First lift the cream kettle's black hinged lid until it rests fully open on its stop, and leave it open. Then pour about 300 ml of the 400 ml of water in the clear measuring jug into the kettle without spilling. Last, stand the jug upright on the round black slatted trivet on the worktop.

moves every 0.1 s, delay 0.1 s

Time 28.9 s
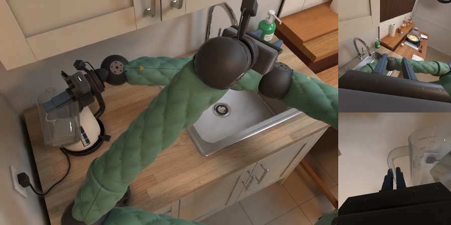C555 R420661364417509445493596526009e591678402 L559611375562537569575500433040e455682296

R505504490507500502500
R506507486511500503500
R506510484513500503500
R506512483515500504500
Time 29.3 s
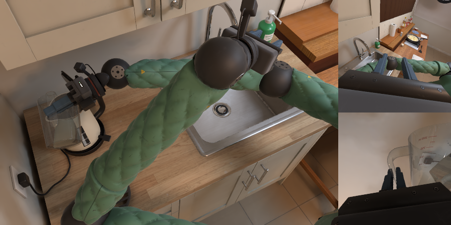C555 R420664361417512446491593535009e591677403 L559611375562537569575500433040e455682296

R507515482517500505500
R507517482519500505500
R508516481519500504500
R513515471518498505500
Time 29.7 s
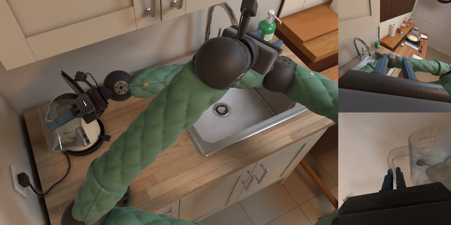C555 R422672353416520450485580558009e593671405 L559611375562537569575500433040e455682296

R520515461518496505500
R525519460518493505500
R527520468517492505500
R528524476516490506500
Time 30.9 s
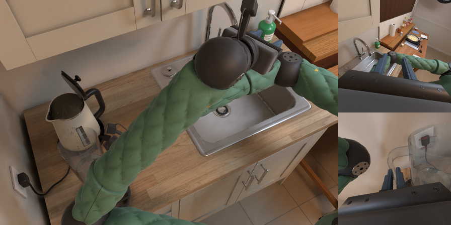C555 R449702330427533441445522580009e604682416 L559611375562537569575500433040e455682295

R518531493513490510500
R517530484511492509500
R517529477508494507500
R513524474504497504500
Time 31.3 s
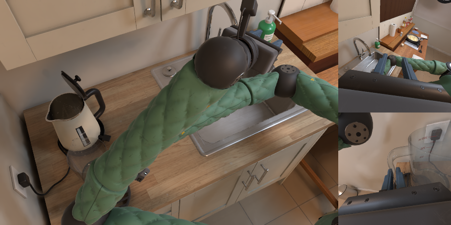C555 R456716327431534436432500573009e608698417 L559612375562537569575500433040e455682295

R509519475
R506514481501499501500
R505511488
R504505495
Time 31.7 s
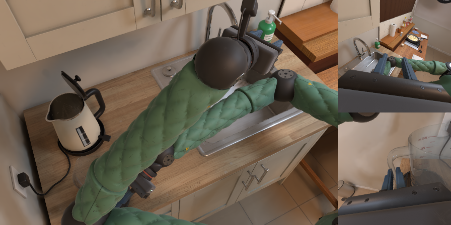C555 R460726317432534435430495571009e607702415 L559611375562537569575500433040e455682295

hold
R502497499
hold
hold
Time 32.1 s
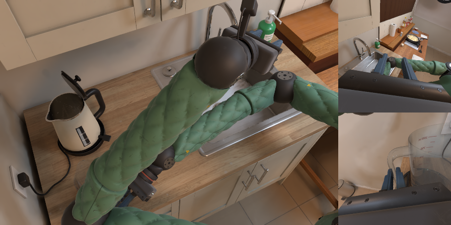C555 R460728316432534435430495571009e607702415 L559611375562537569575500433040e455682296

hold
R501498499
hold
hold
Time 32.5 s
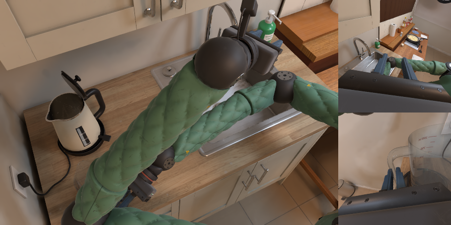C555 R460728316432534435430495571009e607702415 L559611375562537569575500433040e455682295

hold
R502501499
R502505499
R501507500
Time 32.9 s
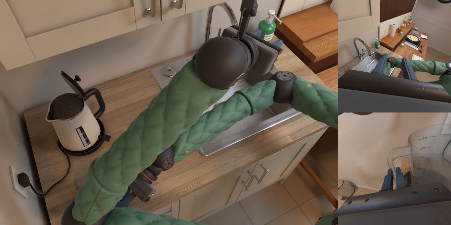C555 R460728316432534435430495571009e607702415 L559611375562537569575500433040e455682295

R501507500500501501500
R502506499
R502505499
hold
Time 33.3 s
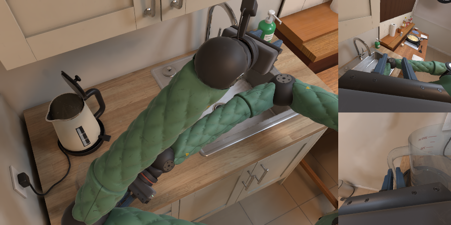C555 R460732316432533435430495571009e607706414 L559611375562537569575500433040e455682295

hold
hold
R502499499500500500528
hold
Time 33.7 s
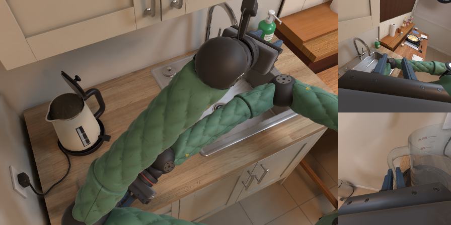C555 R460733316431534435430495571009e607706414 L559611375562537569575500433040e455682295

hold
hold
hold
hold
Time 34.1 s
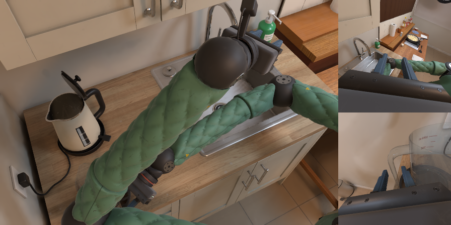C555 R460733316432534435430495571037e607706414 L559611375562537569575500433040e455683295

R503497500
R507495505
R513492510
R519489515
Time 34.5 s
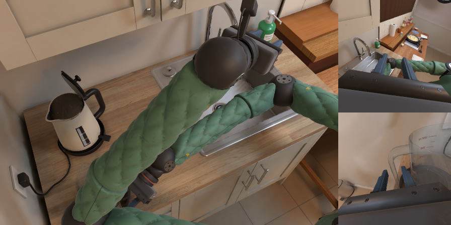C555 R461733317432534435430495571037e608706415 L559611375562537569575500433040e455682295

R523487519
R526482521502500498500e518484519
R526478522505500495500e516469520
R525475521506500494500e514463518
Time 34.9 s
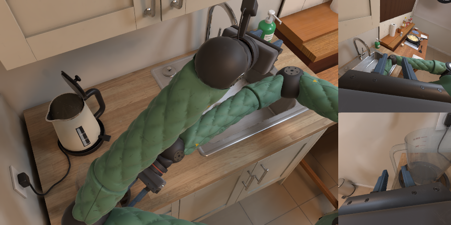C555 R469728325432535436430495571037e616701423 L559612375562537569575500433040e455683295

R523478518506500494500e512472513
R518482515505500495500e511480510
R513488510503500497500e506491505
R508493505e503501502
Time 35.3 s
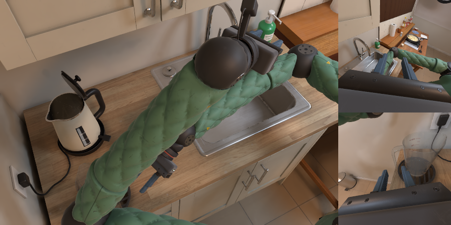C555 R477720333435545439430495571037e622684430 L559611375562537569575500433040e455683295

Re500508499
hold
hold
R502499499501500500500
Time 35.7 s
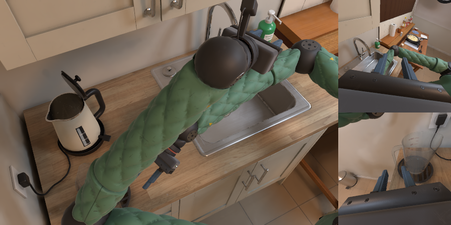C555 R479718334435546439430495571037e623681431 L559611375562537569575500433040e455682295

hold
hold
hold
R501498499
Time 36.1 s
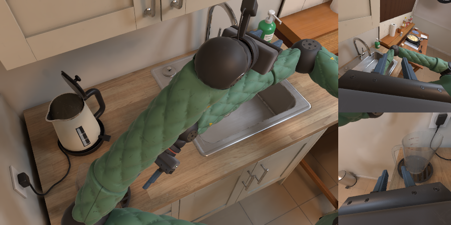C555 R479719334435547440430495571037e623680431 L559611375562537569575500433040e455682295

hold
hold
hold
hold
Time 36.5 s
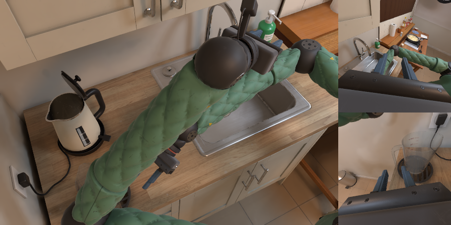C555 R479719334436547440430495571037e623680431 L559611375562537569575500433040e455682295

hold
hold
hold
hold
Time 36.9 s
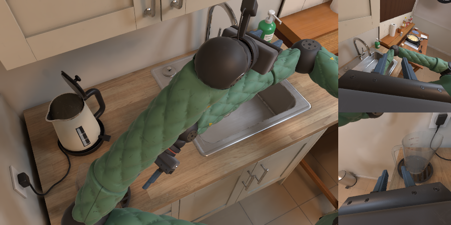C555 R479719334436547440430495571037e623680431 L559611375562537569575500433040e455682295

done
